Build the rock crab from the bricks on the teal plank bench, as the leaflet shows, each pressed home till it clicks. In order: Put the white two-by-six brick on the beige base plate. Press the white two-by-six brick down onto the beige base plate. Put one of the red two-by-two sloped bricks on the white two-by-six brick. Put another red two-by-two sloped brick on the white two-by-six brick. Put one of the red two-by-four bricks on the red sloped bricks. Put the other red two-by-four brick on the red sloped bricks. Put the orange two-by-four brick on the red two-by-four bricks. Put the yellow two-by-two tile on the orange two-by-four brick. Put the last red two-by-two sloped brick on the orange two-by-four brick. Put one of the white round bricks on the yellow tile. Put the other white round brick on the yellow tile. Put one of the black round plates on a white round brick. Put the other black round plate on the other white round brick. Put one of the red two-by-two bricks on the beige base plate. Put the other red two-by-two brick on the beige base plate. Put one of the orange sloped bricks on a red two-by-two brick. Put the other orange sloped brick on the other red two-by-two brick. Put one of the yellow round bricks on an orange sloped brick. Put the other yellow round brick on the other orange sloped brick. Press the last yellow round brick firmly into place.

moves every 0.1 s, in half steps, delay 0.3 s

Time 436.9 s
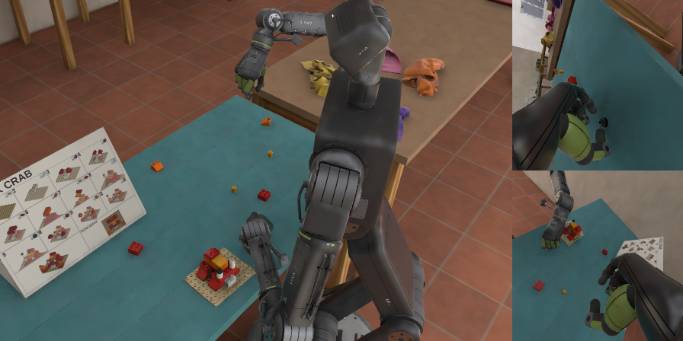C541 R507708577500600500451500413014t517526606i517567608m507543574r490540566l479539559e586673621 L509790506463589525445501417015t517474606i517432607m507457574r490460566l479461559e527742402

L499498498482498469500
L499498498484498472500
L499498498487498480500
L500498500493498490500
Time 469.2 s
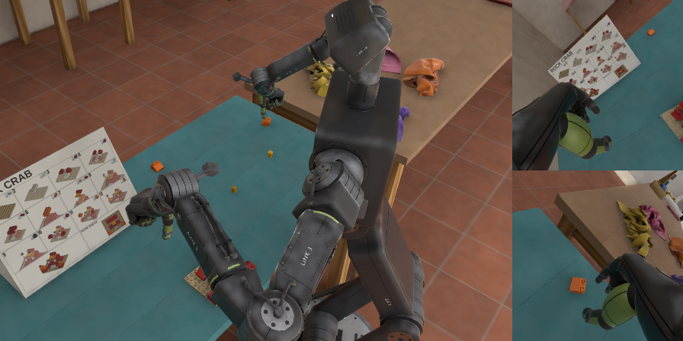C541 R522772652501600499535500594029t515516625i515577625m507543575r490540566l478539560e576682622 L455708441500600500574500433025t514481624i515425625m506457574r490460566l479461560e514679364

hold
hold
hold
L502498499
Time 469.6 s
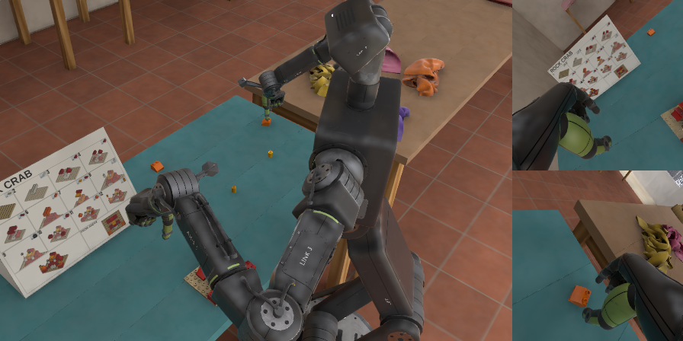C541 R523777658501600500519500598029t515516625i515577625m507543575r490540566l478539560e578682621 L455708441500600500574500433025t514481624i515425625m506457574r490460566l479461560e514679364

hold
R499498498
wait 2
R498506501501498502500
R496518505
R497528504
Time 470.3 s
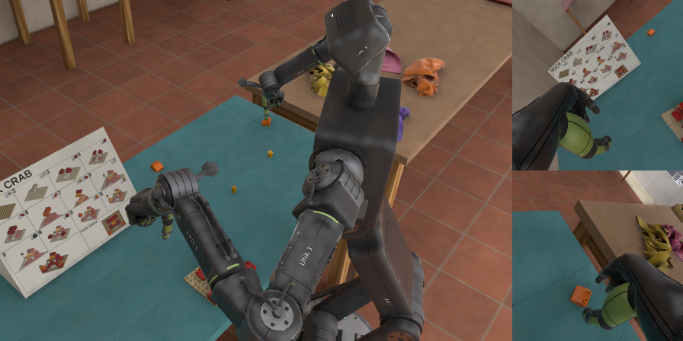C541 R522777658500600500519500598029t515516625i515577625m507543575r490540566l478539560e578682621 L455708441500600500574500433025t514481624i515425625m506457574r490460566l479461560e514679364

R501532502500498500500
R500526500
R502516499
R501508497e493500499
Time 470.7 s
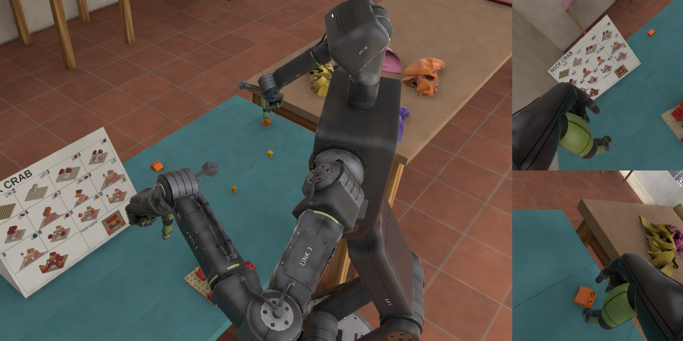C541 R522781659500600500518500598029t515516625i515577625m507543575r490540566l478539560e576684621 L455708441500600500574500433025t514481624i515425625m506457574r490460566l479461560e514679364

R502500499e496496500
Re500496500
hold
R502498499t500506500i500495500
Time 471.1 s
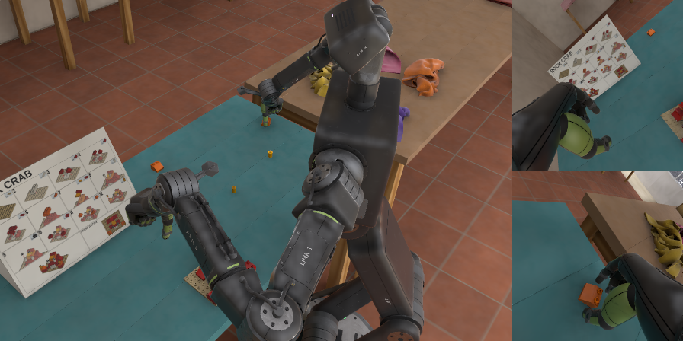C541 R521786659500600500517500599029t515516625i515577625m507543575r490540566l478539560e573686621 L455708442500600500574500433025t514481624i515425625m506457574r490460566l479461560e514679364

R503498501500502500500
R504498500t500506500i500495500
Rt500505500i500495500
Rt500505500i500495500
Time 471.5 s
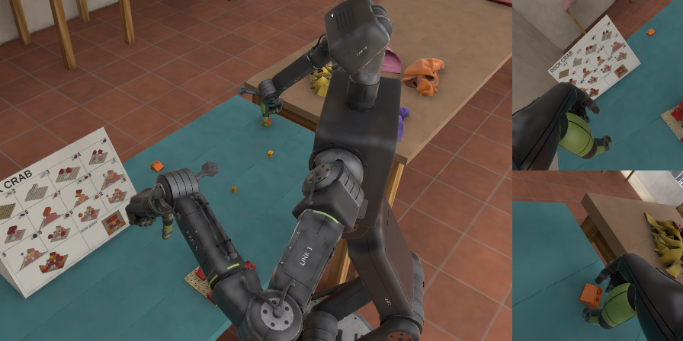C541 R521786659500600500517500598026t515519625i515575625m507543575r490540566l478539560e573686621 L455708441500600500574500433025t514481624i515425625m506457574r490460566l479461560e514679364

Rt500505500i500495500
Rt500506500i500494500
Rt500505499i501495499m500500499
Rt501511497i502489497m500500497r500500498l501501498
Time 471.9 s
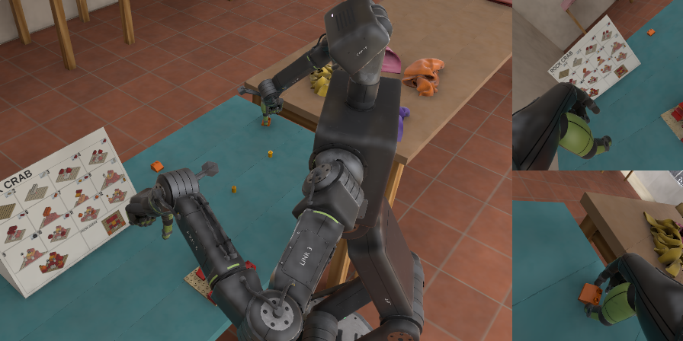C541 R522786659500600500518500598017t515525625i515569626m507543575r490540566l478539560e573686621 L455708441500600500574500433025t514481624i515425625m506457574r490460566l479461560e514679364

Rt501517495i502483495r500500497
Rt501518495i502483495m500500497l501500497
Rt501519495i502482495m500500497r500500497l501500497
R502488499m500500497r500500497
R502474499m500500497r500500497l500500498
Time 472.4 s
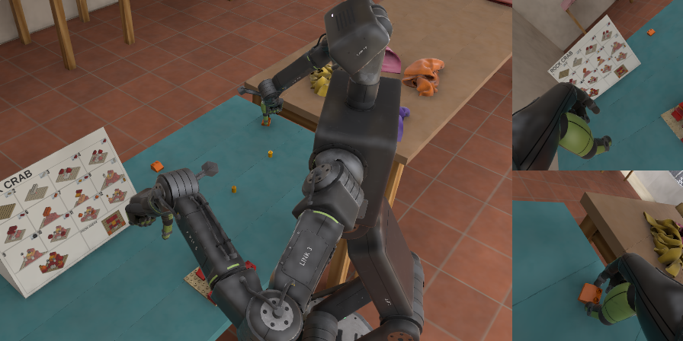C541 R522786659500600500518500598014t515526625i516568625m507544572r490540564l479540558e573686621 L455708441500600500574500433025t514481624i515425625m506457574r490460566l479461560e514679364

R502458499m500500497r500500497l500500498
R501448497
R501454497m500500497r500501497l500501498
R501468497
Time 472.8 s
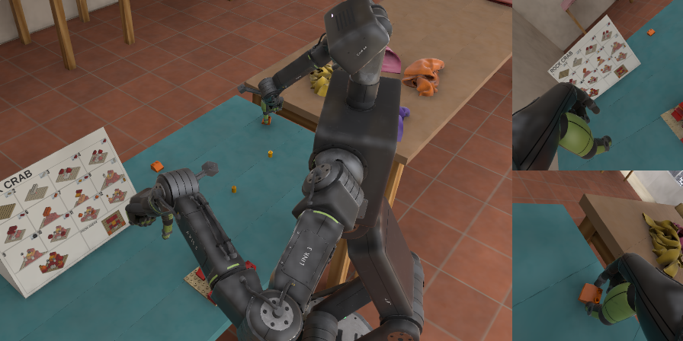C541 R522782659500600500518500598014t515526625i515567625m507544568r490540561l479539555e576684621 L455708442500600500574500433025t514481624i515425625m506457574r490460566l479461560e514679364

R500482500m500500497l500501498
hold
R502498499m500501498r499501499
hold
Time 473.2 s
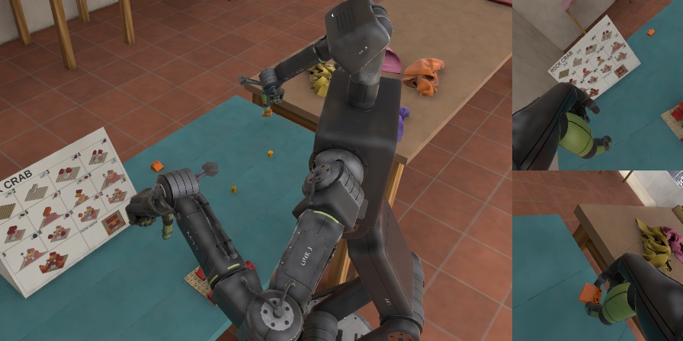C541 R522774659500600500518500598014t515527625i515567625m507544565r490541558l479540553e579681622 L455708441500600500574500433025t514481624i515425625m506457574r490460566l479461560e514679364

Rl500501499 B500500501
Rr500501499 B500500508
B500500523
B500501539
B500501552
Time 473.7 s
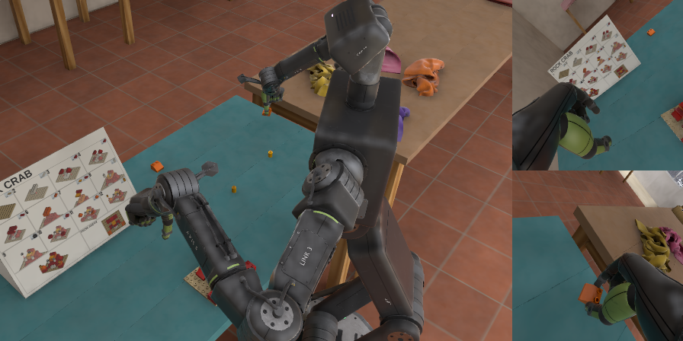C541 R522774659500600500518500598015t515526625i515567625m507545563r490542557l478541552e579681622 L455708441500600500574500433025t514481624i515425625m506457574r490460566l479461560e514679364

B500501561
B500501567
B500501569
B500501566
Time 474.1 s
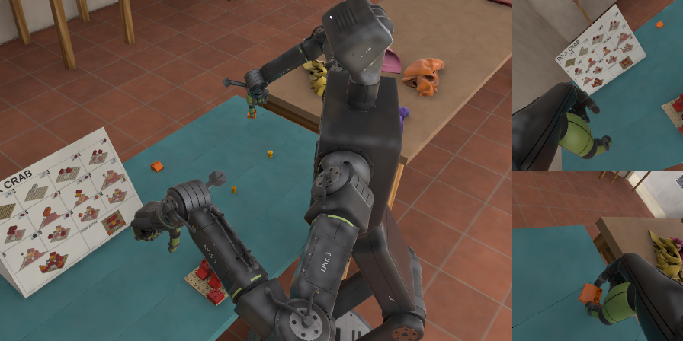C541 R503774653500600500507500600015t515527625i515567625m507545563r490542556l478542551e565681621 L460708429500600500581500441025t514481624i515425625m506457574r490460566l479461560e528679359

B500501561
B500500551
B500500537
B500500521
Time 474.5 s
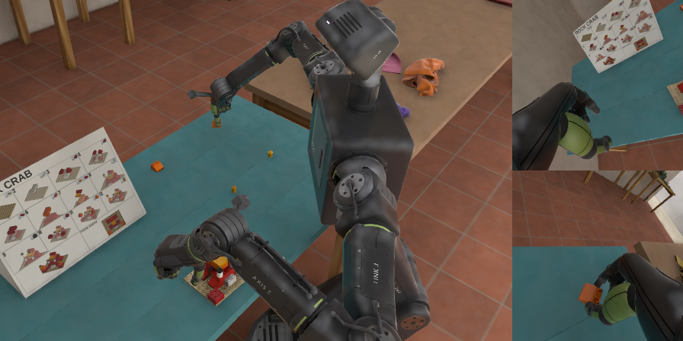C541 R471774635500600500487500599015t515527625i515567625m507545563r490542556l478542551e537681617 L474708408500600500591500459025t514481624i515425625m506457574r490460566l479461560e555679352

hold
hold
hold
hold
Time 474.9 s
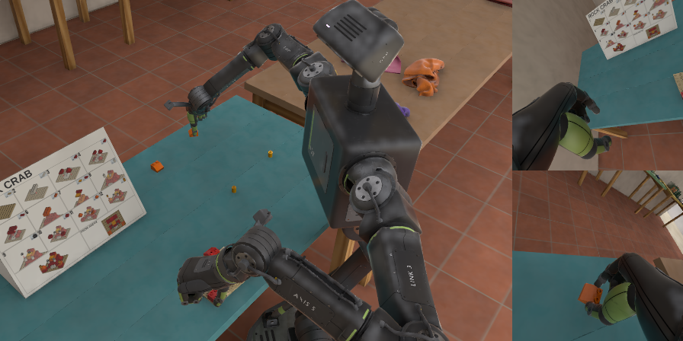C541 R454774622500600500475500597015t515527625i515567625m507545563r490542556l478542551e522681612 L484708397500600500596500470025t514481624i515425625m506457574r490460566l479461560e571679351

hold
R503484489500502500500
R507472474500506500500
R514472443500516500500
